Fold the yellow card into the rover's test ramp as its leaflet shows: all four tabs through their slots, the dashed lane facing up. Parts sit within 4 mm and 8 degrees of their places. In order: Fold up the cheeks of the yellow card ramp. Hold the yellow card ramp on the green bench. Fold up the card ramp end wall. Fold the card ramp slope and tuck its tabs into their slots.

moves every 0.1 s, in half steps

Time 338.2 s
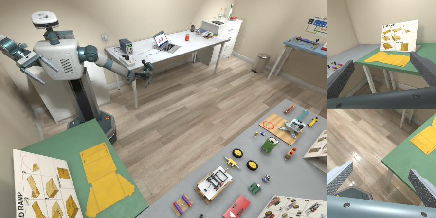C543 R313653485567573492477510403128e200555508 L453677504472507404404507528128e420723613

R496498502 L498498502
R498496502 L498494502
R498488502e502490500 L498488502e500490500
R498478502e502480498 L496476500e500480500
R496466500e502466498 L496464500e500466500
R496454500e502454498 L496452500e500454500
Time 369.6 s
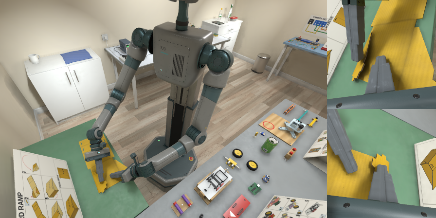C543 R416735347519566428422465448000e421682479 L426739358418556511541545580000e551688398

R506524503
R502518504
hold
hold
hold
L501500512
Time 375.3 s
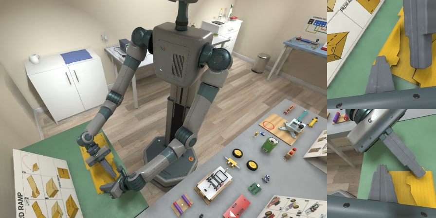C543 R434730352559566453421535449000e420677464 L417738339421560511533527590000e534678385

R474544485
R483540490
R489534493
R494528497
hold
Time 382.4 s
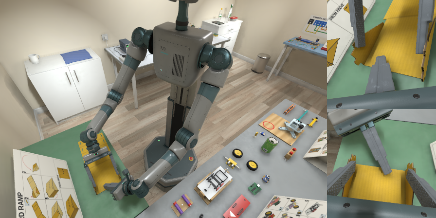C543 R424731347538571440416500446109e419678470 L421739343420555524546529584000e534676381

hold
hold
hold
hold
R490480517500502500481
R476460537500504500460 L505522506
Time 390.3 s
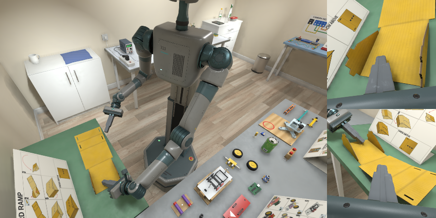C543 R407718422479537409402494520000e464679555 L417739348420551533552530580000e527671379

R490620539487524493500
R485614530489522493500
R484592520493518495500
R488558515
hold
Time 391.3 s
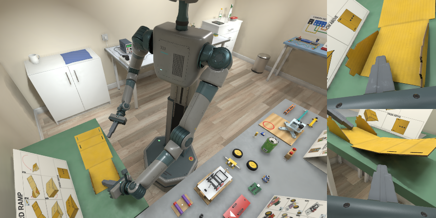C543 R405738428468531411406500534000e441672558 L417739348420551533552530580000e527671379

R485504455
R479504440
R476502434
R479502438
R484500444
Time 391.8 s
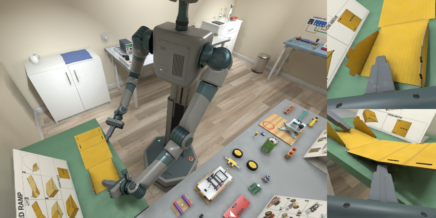C543 R401739417468531411406500534000e443678550 L417739348420551533552530580000e527671379

R491488453
R498474468504500500500
R507454475510498497500
R514438480516496496500
R517432476521492494500
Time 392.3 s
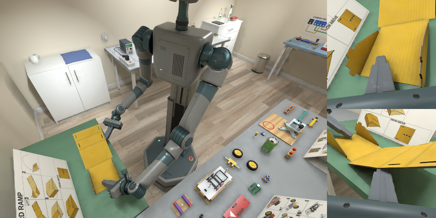C543 R402732410470535411405500532000e467688538 L417739348420551533552530580000e527671379

R521432469525488493500
R526432459525484493500
R531436450525482493500e496520428
R527450455519484494500
R517468470514490496500
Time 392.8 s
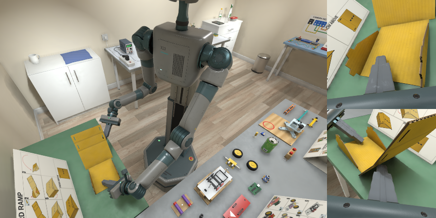C543 R407720402481550415402500522000e475692523 L417739348420550533552530580000e527671379

hold
hold
hold
hold
R510490485502498500500
R520482467506494499500
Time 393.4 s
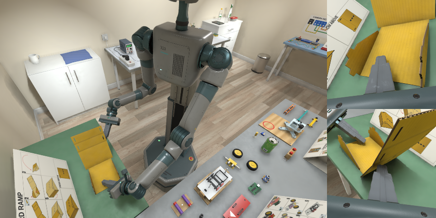C543 R408719401483552416402500520000e474693521 L417739348420550533552530580000e527671379

R538474441512486499500
R551474420516480498500
R560484405514478498500
R563496398510480499500e480508412
R560512405506482499500
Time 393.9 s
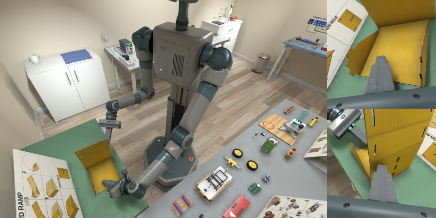C543 R417715386492559420400500509000e471695507 L417739348420550533552530580000e527671379

R553522415506484499500
R541528433506488499500
R532528448506490499500 L507526507
R522526463506494499500 L509510505
R517522474 L514494500
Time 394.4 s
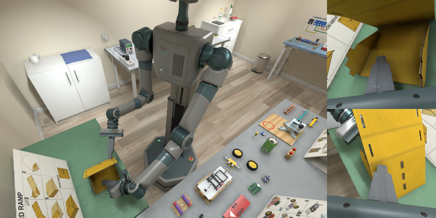C543 R425720373499562422400500501000e470695496 L417739348420551533552530580000e527672380

R512520481504498500500 L544486479499500490500
R512520485504500500500 L575478455499500490500e567512472
R515520486504500500500 L603468434499500490500
R514522484506500499500 L611456431501502490500
R512524485 L611444435501502490500
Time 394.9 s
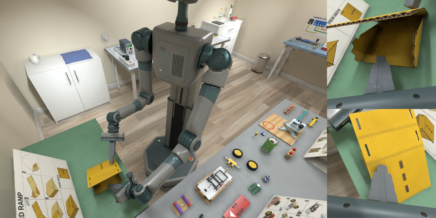C543 R427724370500564423400500501000e471695493 L430735340424556533554527580000e540675376

R510524485506500501500 L604432442501502490500
R509524489 L594414455501502490500
R507522491 L575398469501502492500
R507520493502500500500 L540392495501502492500
R506518495 L499398522501502492500
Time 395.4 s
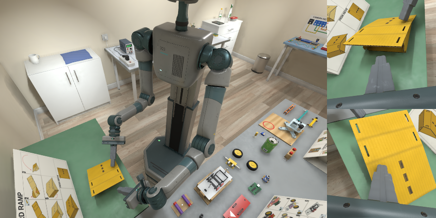C543 R429728367499566425400500501000e473695490 L446719331428560533556523579000e555674370

L455438549501502490500
R500506500 L431478564501502490500
L438504557
hold
hold
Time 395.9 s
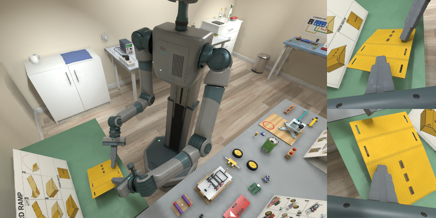C543 R429730366500566425400500500000e473695489 L437713340432564534558520579000e550674371

hold
hold
hold
hold
L498500502
hold
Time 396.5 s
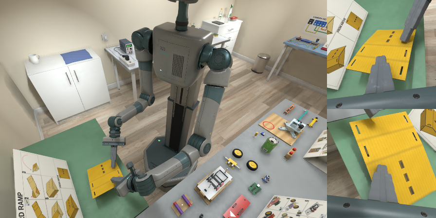C543 R429730366500566425400500500000e473695489 L437713340432564534558520579000e549674371

hold
hold
R500506502 L506514499
R500510502e494500501 L512532497
Re494500501 L517546494
L519552494
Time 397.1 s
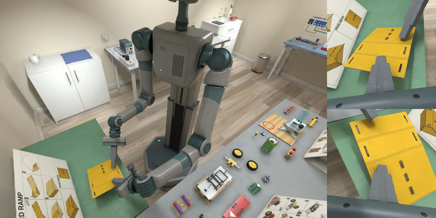C543 R429730366500566425400500500000e472695489 L438717340431564535558520579000e549674372

L519554492
R500510502 L517556494
L513552494
L510546499
L504540504
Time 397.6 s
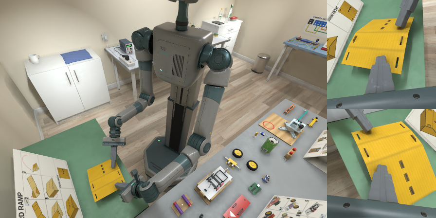C543 R429730366500566425400500500000e472695490 L440727339431564535558520579000e549675373

L501542506
L497542512
L496540515
L496536517
L494528517
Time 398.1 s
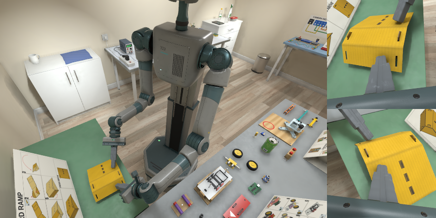C543 R429730366500566425400500500000e472695490 L440732340431563535558520579000e547676375

L494522517
L492520517
L492520519
L490518521
L490516521
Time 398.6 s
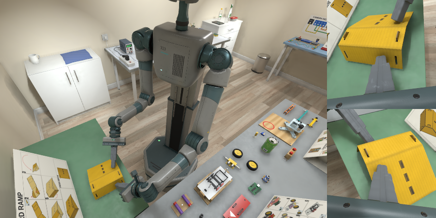C543 R429730366500566425400500501000e472695490 L438735342431563534558520579000e546677376

L490514521
L492512519
hold
hold
hold
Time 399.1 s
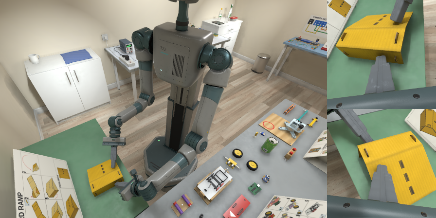C543 R429730366500566425400500500000e472695490 L438736344431564534558520579000e546677377

R497498506 L502504502500500498500
R495484513 L511496491
R493464531 L534472480
R494442549502500500540 L555440472498500500540
R493426563500500500540e492500537 L571414472498500500540
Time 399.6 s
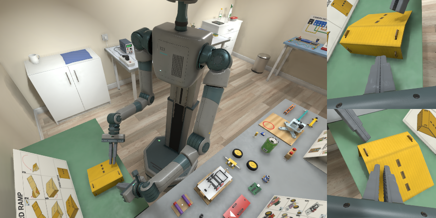C543 R428725371500567426400501501024e472695492 L442732341431564534558520579015e550677376

R491420565500500500540e486500538 L576402479500500500540
R487418564500500502540e480500535 L571394484500502500540
R485420560500500500540e477500527 L565392489502502500540
R484426552500500500540e476500521 L556398494502502500540e559486473
R485436544500500500539 L548412497502500500540
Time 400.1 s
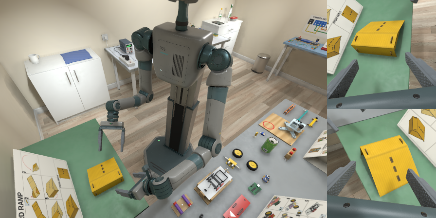C543 R425710382499567426400500501127e469695498 L455712337431565534558520579119e564677372

R491456529 L532438500500500500520
hold
R499490508
hold
hold
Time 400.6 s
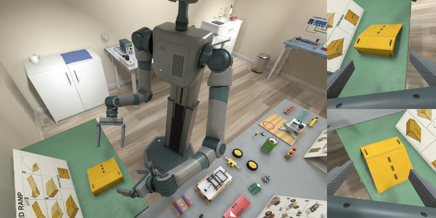C543 R424706385499567426400500501128e468695500 L458707337431565534558520579128e568675370

hold
hold
hold
R500498504
R501498506
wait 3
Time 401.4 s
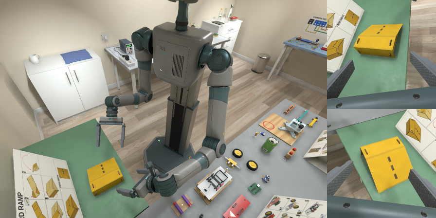C543 R424705385499567426400500501128e468695500 L458707337431565534558520579128e568675370

hold
hold
hold
hold
hold
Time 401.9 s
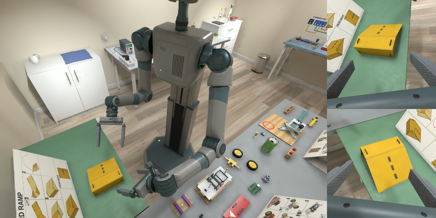C543 R424705385499567426400500501128e468695500 L458707337431565534558520579128e568675370

hold
hold
hold
hold
hold
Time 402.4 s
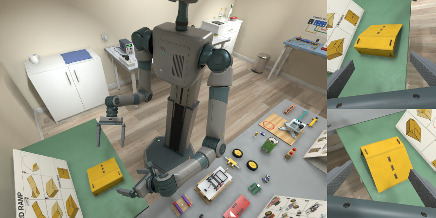C543 R424705385499567426400500501128e468695500 L458707337431565534558520579128e568675370

done
